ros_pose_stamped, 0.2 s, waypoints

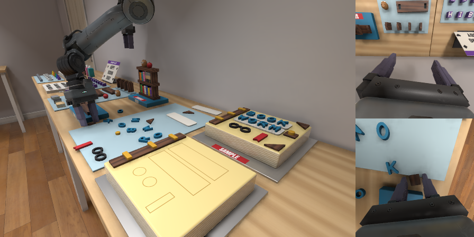R 109 -105 18, 8 -24 -97, -87 -49 5, 39. L 430 405 267, 0 0 -100, 0 100 0, 94. Base. Camera 89 -811 287, 45 80 -39, 87 -50 -1
right_pose: {position: {x: 0.1090, y: -0.1048, z: 0.0178}, orientation: {x: 0.858, y: -0.497, z: 0.098, w: 0.083}}
right_gripper: {position: 0.0393}
left_pose: {position: {x: 0.4295, y: 0.4048, z: 0.2671}, orientation: {x: 0.000, y: -1.000, z: 0.000, w: 0.000}}
left_gripper: {position: 0.0940}
base: {forward: 0.0000, left: 0.0000, turn_left: 0.000}

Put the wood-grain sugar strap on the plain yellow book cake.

right_pose: {position: {x: 0.1090, y: -0.1046, z: 0.0178}, orientation: {x: 0.859, y: -0.495, z: 0.097, w: 0.083}}
right_gripper: {position: 0.0243}
left_pose: {position: {x: 0.4295, y: 0.4050, z: 0.2672}, orientation: {x: 0.000, y: -1.000, z: 0.000, w: 0.000}}
